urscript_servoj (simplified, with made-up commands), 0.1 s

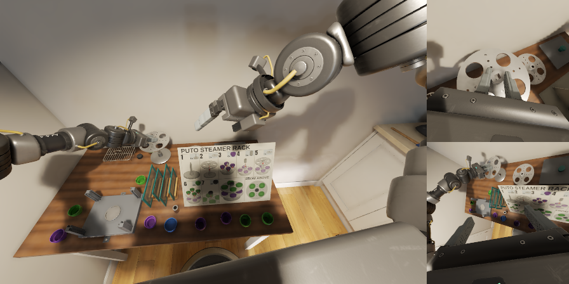R joints 123 34 -76 144 -68 6 22, 394 -78 1301, 39 50 -77, 27 -87 -42, 110. L joints 88 35 -122 76 -9 5 -87, 723 212 982, 53 -52 -67, -70 -71 0, 27. Torso joints 841. Base. Camera 129 -14 1536, 67 -12 -73, -18 -98 0
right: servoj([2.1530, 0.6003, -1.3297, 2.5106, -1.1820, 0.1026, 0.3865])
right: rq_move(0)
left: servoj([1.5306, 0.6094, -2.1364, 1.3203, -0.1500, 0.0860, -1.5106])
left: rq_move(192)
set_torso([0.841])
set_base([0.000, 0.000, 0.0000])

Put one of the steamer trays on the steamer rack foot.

left: servoj([1.4994, 0.6046, -2.1353, 1.3022, -0.1252, 0.0818, -1.5265])
left: rq_move(208)
